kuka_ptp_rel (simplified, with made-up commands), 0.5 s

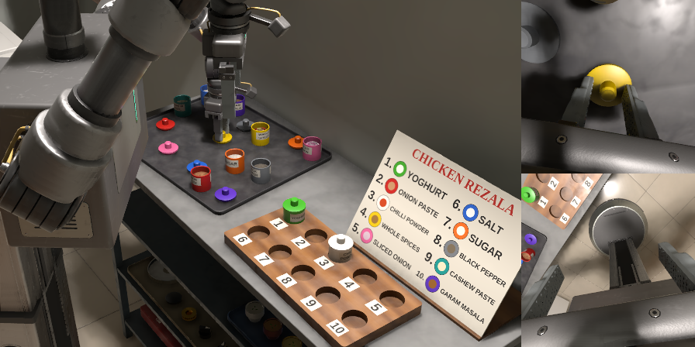R joints 146 1 -93 112 -60 50 -147, 316 24 498, 0 0 -100, 0 -100 0, 110. L joints 82 94 -126 90 -46 0 68, 228 683 29, 0 0 -100, -31 -95 0, 34. Torso joints 830. Base. Camera 418 -1132 1110, -4 83 -56, 100 4 0

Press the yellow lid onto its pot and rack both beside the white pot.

L: PTP_REL {A1 0.68, A2 0.71, A3 1.33, A4 0.59, A5 -2.01, A6 -0.34, A7 -0.27}
L: GRIP(0.4)
